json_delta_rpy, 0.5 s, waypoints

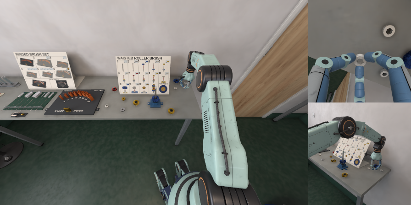R 577 -297 56, 1 0 -100, 93 -36 1, 20, tips 0 -17 146, 16 9 146, -16 9 146. Base. Camera 50 183 634, 60 -22 -77, -35 -94 0

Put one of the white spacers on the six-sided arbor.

{"arm": {"position": {"x": -11.8, "y": 80.0, "z": 130.3}, "rotation": {"roll": -4.2, "pitch": -17.4, "yaw": -4.8}, "grip": 0.04, "thumb": {"thumb_x": 0.0, "thumb_y": 6.4, "thumb_z": -3.1}, "index": {"index_x": -7.1, "index_y": -3.8, "index_z": -3.3}, "middle": {"middle_x": 7.3, "middle_y": -4.1, "middle_z": -3.4}}}
